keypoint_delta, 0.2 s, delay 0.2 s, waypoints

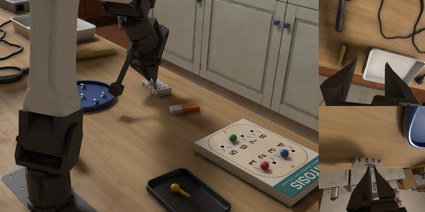R -9 389 908, 28 74 62, -92 2 39, 12. L -317 290 1171, 2 100 -2, -68 2 73, 75. Camera 418, 1 45 89, 100 -2 0

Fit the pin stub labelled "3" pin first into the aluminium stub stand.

R500499501512502493488502503 L500500500
